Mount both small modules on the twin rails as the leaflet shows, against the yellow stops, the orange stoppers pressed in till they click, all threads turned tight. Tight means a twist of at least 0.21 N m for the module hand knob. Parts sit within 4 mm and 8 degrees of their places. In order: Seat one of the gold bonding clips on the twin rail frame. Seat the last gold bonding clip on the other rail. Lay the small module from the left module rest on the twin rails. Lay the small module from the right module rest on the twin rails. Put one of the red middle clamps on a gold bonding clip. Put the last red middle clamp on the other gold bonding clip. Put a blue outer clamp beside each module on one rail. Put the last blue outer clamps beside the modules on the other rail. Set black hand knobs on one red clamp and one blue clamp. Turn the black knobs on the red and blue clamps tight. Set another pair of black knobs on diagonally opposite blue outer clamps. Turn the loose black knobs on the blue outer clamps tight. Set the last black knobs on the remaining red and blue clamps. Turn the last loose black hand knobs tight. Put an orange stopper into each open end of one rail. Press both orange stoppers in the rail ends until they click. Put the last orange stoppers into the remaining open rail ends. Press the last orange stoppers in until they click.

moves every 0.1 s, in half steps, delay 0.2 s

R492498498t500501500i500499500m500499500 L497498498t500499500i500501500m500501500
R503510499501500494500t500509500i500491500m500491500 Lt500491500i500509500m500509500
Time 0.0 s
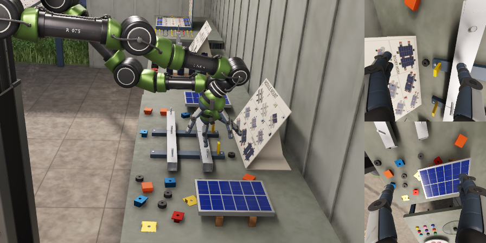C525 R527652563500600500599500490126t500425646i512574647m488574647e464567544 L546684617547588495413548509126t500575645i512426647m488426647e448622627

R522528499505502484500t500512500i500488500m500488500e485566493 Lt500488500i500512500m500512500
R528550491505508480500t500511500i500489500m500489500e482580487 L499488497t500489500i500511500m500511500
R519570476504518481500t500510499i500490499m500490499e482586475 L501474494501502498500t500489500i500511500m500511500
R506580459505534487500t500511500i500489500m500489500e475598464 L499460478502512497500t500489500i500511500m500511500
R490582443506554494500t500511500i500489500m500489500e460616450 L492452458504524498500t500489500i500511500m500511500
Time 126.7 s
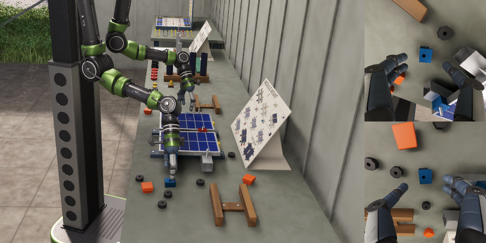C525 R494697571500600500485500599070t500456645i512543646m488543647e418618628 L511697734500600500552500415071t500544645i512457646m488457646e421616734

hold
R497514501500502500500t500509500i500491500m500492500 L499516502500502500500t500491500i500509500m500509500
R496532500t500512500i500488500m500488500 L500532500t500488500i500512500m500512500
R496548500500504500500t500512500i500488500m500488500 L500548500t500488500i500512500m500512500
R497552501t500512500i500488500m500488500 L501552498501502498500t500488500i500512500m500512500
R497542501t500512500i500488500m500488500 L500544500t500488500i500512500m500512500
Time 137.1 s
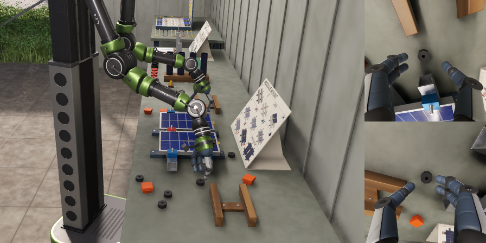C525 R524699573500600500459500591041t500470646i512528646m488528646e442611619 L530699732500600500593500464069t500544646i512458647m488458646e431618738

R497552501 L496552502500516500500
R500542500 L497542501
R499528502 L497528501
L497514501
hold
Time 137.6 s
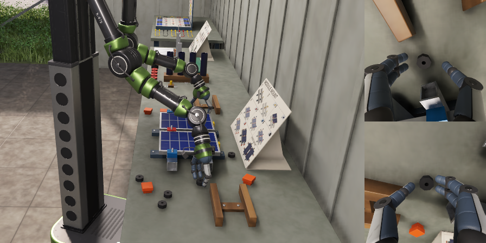C525 R523708573500600500462500592041t500470646i512528646m488528646e447608617 L530708733499600500589501455069t500544646i512458647m488458646e434618738

hold
R497498501
hold
hold
hold
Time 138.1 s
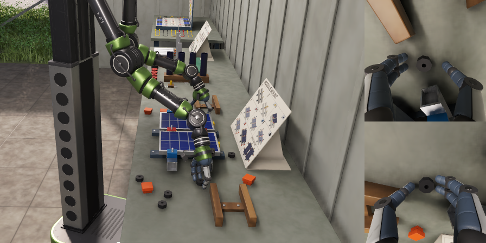C525 R523709573500600500462500592041t500470646i512528646m488528646e449607617 L529710733499600500589501454069t500544646i512458647m488458646e435618738

Rt500505500i500496500m500496500 Lt500496500i500504500m500505500
Rt500513500i500489500m500488500 Lt500488500i500512500m500512500
Ri500489500 Li500512500m500512500
Rt500504499i500498500m500498500 Lt500488500i500512500m500512500
Rt500507497i500494498m500495498 Lt500487500i500512500m500512500
Rt500514494i500490496m500490496 Lt500487500i500512500m500512500
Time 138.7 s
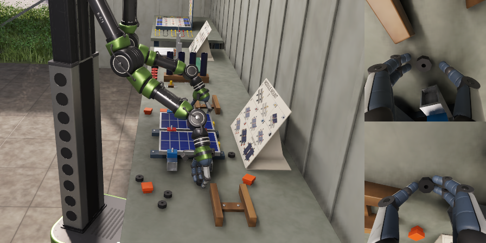C525 R523709573500600500462500592024t500479646i512521647m488520647e449607617 L529710733499600500589501454049t500534646i512467647m488468646e435618738

Rt500516493i500487495m500487495 Lt500488499i500512500m500511500
Rm500488496 Lt500496499i500503500m500502500
Ri500487496m500487496 Lt500492497i500506498m500505498
Rt500514495 Lt500486494i500511496m500510496
Lt500483493i500514495m500513496
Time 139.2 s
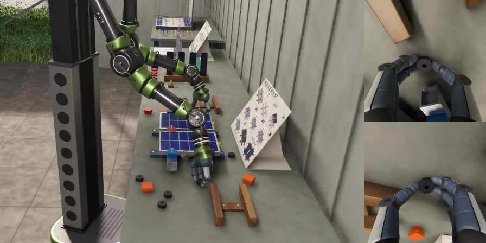C525 R523709573500600500462500592021t500482644i512520646m488520646e449607616 L529710733499600500589501454025t500521646i512479647m488479647e435618738

hold
Li500514495
hold
hold
R497488501 L503474499
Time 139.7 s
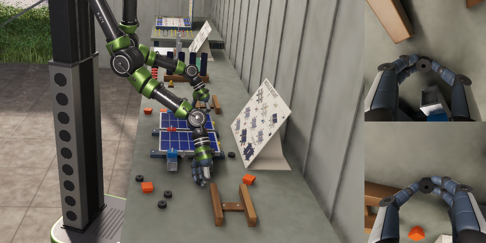C525 R523709573500600500462500592021t500482644i512520646m488519646e449607617 L529710733499600500589501454021t500518644i512479646m488480646e435618738

R497478501 L509446493500502500500
R499462502 L523414469500506500500
R500448504498498499500 L536398440500510500500
R501432510498492499500 L543400405500514500500
R502424520500486500500 L541414378500520500500
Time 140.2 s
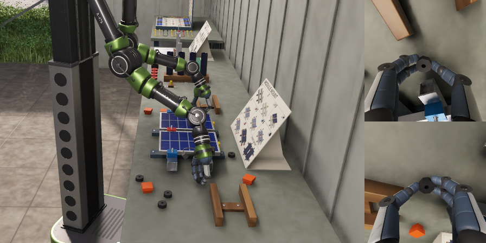C525 R523706573500600500462500592021t500482644i512520646m488519646e445609618 L532700730499600500588501453021t500519644i512479646m488480646e434618738

R507420532500474500500 L531432355498522499500
R510424546500464500500 L521448345498524499500
R513434559500452500500 L509462337498526499500t500486495m500512496
R516446570500444500500 L498470336498528499500
R519458577500438500500 L488478334497528501500
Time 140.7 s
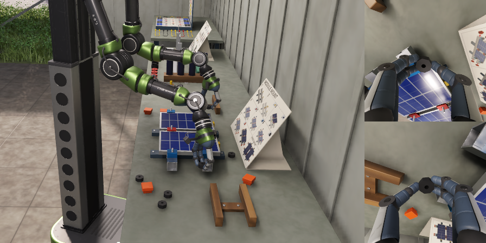C525 R525692578500600499450501587021t500482644i512520646m488519646e437613622 L539685706500600501581500442021t500519644i512479646m488480646e442618738

R520468580500436500500 L479484336499526502500
R518480576502440501500 L466492340499526502500
R517488566502446501500 L454498351498524499500
R511496551500458500500 L445506381498520499500
R508500537501470498500 L446510419498514499500
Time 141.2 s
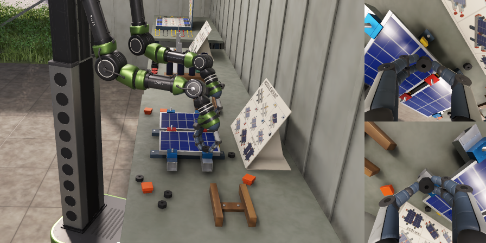C525 R529683593500600499418500557021t500482644i512520646m488519646e432615627 L537681671500600501568501427021t500519644i512479646m488480646e453617731

L462510459
L480504483
hold
Rt500513496i500486496
hold
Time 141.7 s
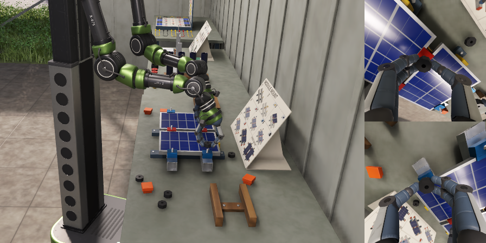C525 R531683601500600500408500539021t500482644i512520646m488519646e431615628 L529683654500600501561500421021t500519644i512479646m488480646e455617726

R499498502
hold
hold
hold
hold
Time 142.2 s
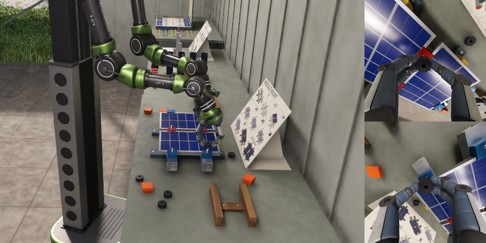C525 R531683601500600500408500539021t500480645i512519646m488519646e431615628 L529683654500600500561500421021t500519644i512479646m488480646e455617726

hold
R499498502500498500500
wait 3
L497500501
R496502502 L499504502
R496506502 L499508502502500501500
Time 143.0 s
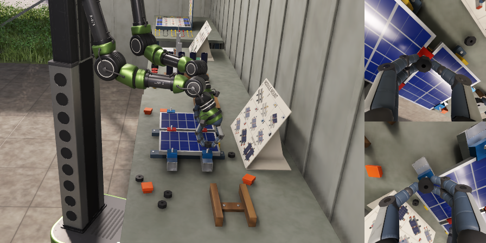C525 R531683601500600500408500539021t500480645i512519646m488519646e431615628 L529683654500600500561500421021t500519644i512479646m488480646e455617726

R495510501 L499512502t500487496i500515495m500513496
R496510502 L499512502
R497512501 L496514502
R499512502 L499512502
R499512502 L497512501
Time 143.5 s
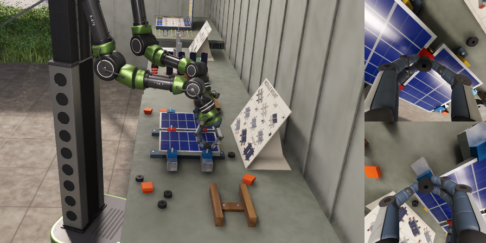C525 R530685601500600500408500539021t500480645i512519646m488519646e431615628 L529685654500600501561501421022t500520645i512480646m488481646e455617726

R499512502 L499512502
R499512502 L499516502
R497512501 L499514502
R497510501
L497504501
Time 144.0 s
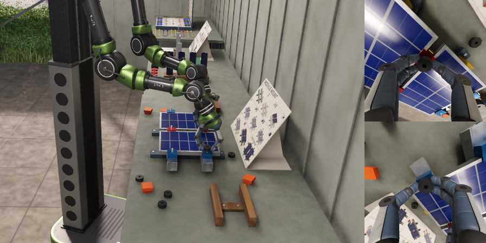C525 R530688601500600500408500539021t500480645i512519646m488519646e431615628 L529688654500600501561501421021t500520645i512480646m488481646e456617725

hold
hold
R498500499500528500500t500518493i500486494m500487495 L497500501498528499500t500482493i500515494m500513495
R498498499500556500500t500520491i500484493m500485494 L497500501497556501500t500480492i500517493m500515494
R498498499500592500500t500522491i500483493m500484494 L495500501497592501500i500518493m500516494
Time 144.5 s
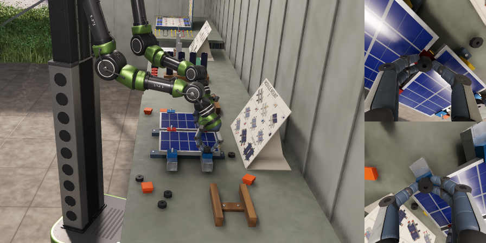C525 R530688601500600500409500541021t500480645i512518646m488518646e432615628 L529689654500600501559501419021t500520645i512481646m488482646e456617725

R498498499500614500500 L495500501499614502500t500479491m500515494
R497498498498630499500 L495498501498630499500i500517493
R496498500498640499500 L495498501498640499500
R496498500498646499500 L495498501497644501500
R496498500498648499500 L496498502499648502500
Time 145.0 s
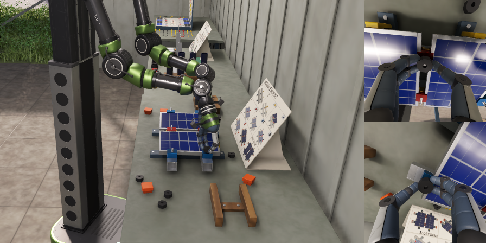C525 R530688601500600501466499594020t500481645i512518645m488518646e441612629 L528689654501600501483501402021t500520645i512481646m488482645e463615722

R497498501499648502500 L496498502499648502500
R497498501499646502500 L496498502499648502500
R496498502500646500500 L496498502502646501500
R495498501499646497500 L496498502502646501500
R495498501500646496500 L496498502502646501500
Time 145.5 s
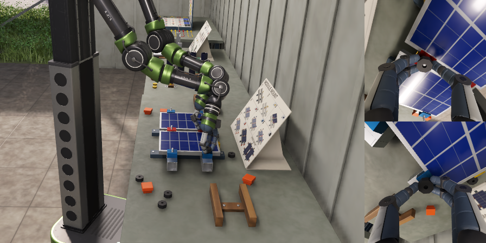C525 R530689601501600500558499581020t500481645i512518645m488518646e457604627 L528689654501600500409501459021t500519645i512481646m488482645e476609713

R496498502503648495500 L498498503502646501500
R496498502505648496500 L498498503502646501500
R498498503505648496500 L498498503502646501500
R498496503505646499500 L498498503502646501500
R501496503506648501500 L499498502500646500500
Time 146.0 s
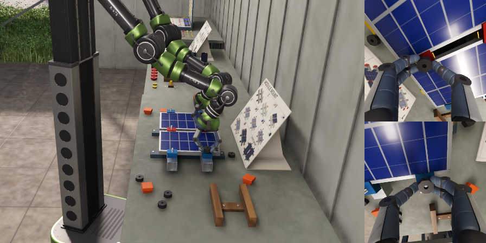C525 R530689601503600498597496477020t500481645i512518646m488518646e469594617 L528689655501600499426501568021t500519645i512481646m488482645e483599699

R501498503506648501500 L499498502500648500500
R501498503505648503500 L499498502501648498500
R501498503504648500500 L499498502501648498500
R502498501503648499500 L499498502501648498500
R502498501501648498500 L500498500501648498500
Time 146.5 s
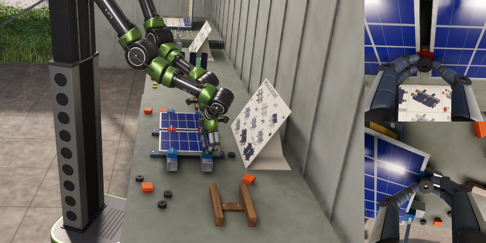C525 R530689601500600499537499407020t500481645i512518646m488518646e462598614 L528689655500600499514501599021t500519645i512481646m488482645e475604700

R500496500499648497500 L500498500499648497500
R500496500500648496500 L498498499498646499500
R500496500499648495500 L498498499498646499500
R500496500499644495500 L497498501498642499500
R498496499498638496500 L496496500497636498500
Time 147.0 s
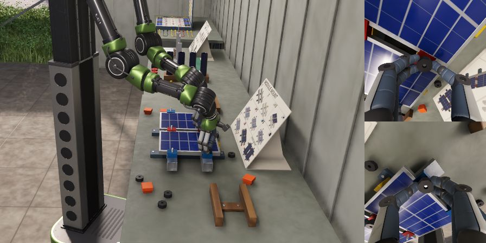C525 R530689601498600500437499423020t500481645i512518646m488518646e444610618 L529689654499600501593501536021t500519645i512481646m488482645e462613713

R498496499499622495500 L497496501495620497500
R500496500499598495500 L498496499495598497500
R500496500499568495500 L498496499495568497500
R500496500498538496500 L498496499497538498500
hold
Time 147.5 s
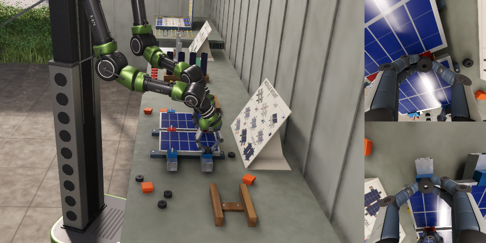C525 R530689601499600501400499501020t500481645i512518646m488518646e432615625 L529689654500600501587501450021t500519645i512481646m488482645e455616724

hold
hold
hold
R500496500498498499500t500511496i500491497m500492497 L497496501499496502500t500489496i500509497m500508497
R500496500500490500500t500499500i500499500m500499500 L497496501499490502500t500501500i500501500m500501500
R499496502500468500500t500498500i500501500m500501500 L497496501500468500500t500501500i500499500m500499500
